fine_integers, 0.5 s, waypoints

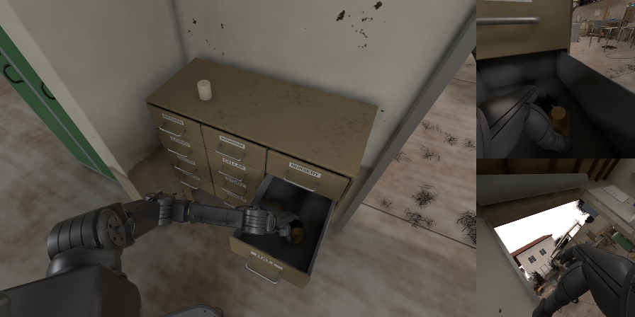R 540 -106 530, 38 92 11, 86 -39 34, 81, tips 13 -10 103, 18 89 104, 3 90 105, -11 90 102, -24 88 86. L 544 238 37, 37 -47 -80, -72 -69 7, 58, tips 12 -5 105, 18 -76 105, 3 -74 106, -10 -74 102, -23 -76 92. Camera 300 -23 840, 14 61 -78, 96 -28 -4
54029,-10604,53029,-12740,-12196,-18079,8060,1252,-1034,10329,1776,8898,10428,330,8962,10528,-1055,8989,10218,-2363,8785,8576,54351,23774,3749,25100,-10384,7860,5785,1215,-463,10500,1753,-7609,10533,300,-7407,10570,-1042,-7355,10216,-2276,-7555,9150

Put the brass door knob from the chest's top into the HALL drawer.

54031,-10571,53033,-12745,-12194,-18083,8060,1252,-1034,10329,1776,8898,10428,330,8961,10528,-1056,8989,10218,-2364,8785,8576,54341,23791,6073,25097,-10379,7857,5833,1221,-409,10497,1752,-7531,10455,303,-7421,10496,-1038,-7411,10216,-2292,-7659,9089
